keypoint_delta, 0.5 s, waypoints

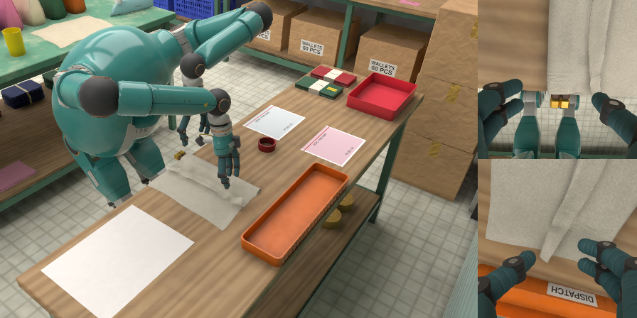R -4 786 958, 16 98 -12, 26 8 96, 44, tips 0 -32 146, 12 29 147, -12 30 147. L -117 755 1126, -1 100 0, -59 -1 -81, 73, tips 0 46 146, 12 -44 147, -12 -44 147. Base. Camera 867, 2 60 80, 100 -3 0

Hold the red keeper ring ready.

R459475498634417454525501452t500490500i500511500m500511500 L634505537460496520468496531t500503500i500497500m500496500 B500500500
